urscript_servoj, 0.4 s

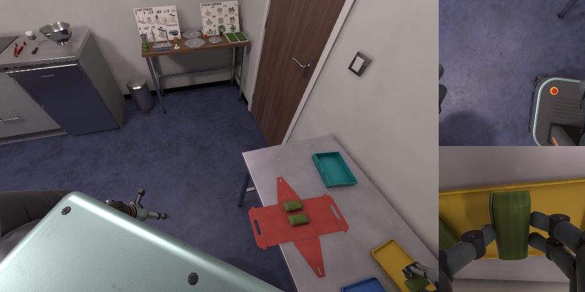R joints -12 53 80 49 -64 -50, 371 -590 876, 11 -12 -99, 72 69 0, 30, tips 0 -23 145, 12 24 146, -12 23 146. L joints -61 55 128 5 -45 145, 224 376 900, 37 6 -93, 8 -100 -4, 126, tips 0 75 146, 12 -74 147, -12 -74 146. Torso joints 870. Base. Camera 120 27 1624, 56 23 -79, 38 -92 0
servoj([-0.2169, 0.9225, 1.3926, 0.8492, -1.1211, -0.8732]) # right
rq_move(195) # right
set_thumb([0.000, -0.023, 0.145]) # right
set_index([0.012, 0.024, 0.146]) # right
set_middle([-0.012, 0.023, 0.146]) # right
servoj([-1.0709, 0.9626, 2.2311, 0.0850, -0.7819, 2.5309]) # left
rq_move(0) # left
set_thumb([0.000, 0.075, 0.146]) # left
set_index([0.012, -0.074, 0.147]) # left
set_middle([-0.012, -0.074, 0.146]) # left
set_torso([0.870])
set_base([0.000, 0.000, 0.0000])

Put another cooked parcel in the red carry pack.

servoj([-0.2219, 0.7443, 1.6783, 0.5990, -1.3356, -0.6109]) # right
rq_move(225) # right
set_thumb([0.000, -0.016, 0.143]) # right
set_index([0.012, 0.018, 0.144]) # right
set_middle([-0.012, 0.017, 0.145]) # right
servoj([-1.0717, 0.9637, 2.2311, 0.0843, -0.7809, 2.5326]) # left
set_middle([-0.012, -0.074, 0.147]) # left
set_base([0.000, 0.000, 0.0001])
